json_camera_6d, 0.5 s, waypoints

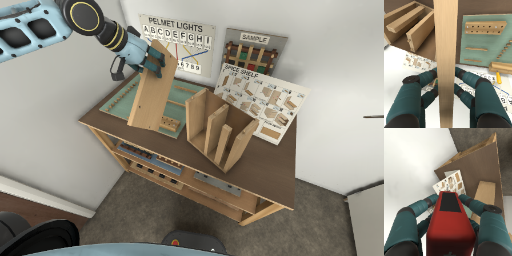R 438 -25 259, 8 -1 100, -72 69 7, 33, tips 20 -23 130, 19 26 130, -19 23 130, -19 -25 131. L -111 -184 486, 46 17 87, -84 -24 49, 10, tips 19 12 129, 19 -14 130, -19 -14 130, -19 12 130. Base. Head 8 52. Camera 697, 0 -61 -79
{"right": {"position": [0.438, -0.025, 0.259], "rotation": [0.687, 0.725, -0.048, -0.722, 0.689, 0.069], "gripper": 0.033, "thumb": [0.020, -0.023, 0.130], "index": [0.019, 0.026, 0.130], "middle": [-0.019, 0.023, 0.130], "ring": [-0.019, -0.025, 0.131]}, "left": {"position": [-0.111, -0.184, 0.486], "rotation": [-0.289, 0.957, -0.030, -0.840, -0.238, 0.488], "gripper": 0.010, "thumb": [0.019, 0.012, 0.129], "index": [0.019, -0.014, 0.130], "middle": [-0.019, -0.014, 0.130], "ring": [-0.019, 0.012, 0.130]}, "base": [0.000, 0.000, 0.000], "head": [0.139, 0.906]}

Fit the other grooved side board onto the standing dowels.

{"right": {"position": [0.438, -0.025, 0.257], "rotation": [0.688, 0.724, -0.048, -0.721, 0.689, 0.070], "gripper": 0.019, "thumb": [0.018, 0.013, 0.111], "index": [0.018, -0.028, 0.084], "middle": [-0.020, -0.028, 0.089], "ring": [-0.020, 0.029, 0.085]}, "left": {"position": [-0.018, -0.163, 0.448], "rotation": [0.240, 0.969, -0.052, -0.702, 0.210, 0.681], "gripper": 0.000, "thumb": [0.019, -0.023, 0.104], "index": [0.019, 0.034, 0.082], "middle": [-0.019, 0.035, 0.080], "ring": [-0.019, -0.036, 0.082]}, "base": [0.000, 0.000, 0.000], "head": [0.138, 0.906]}
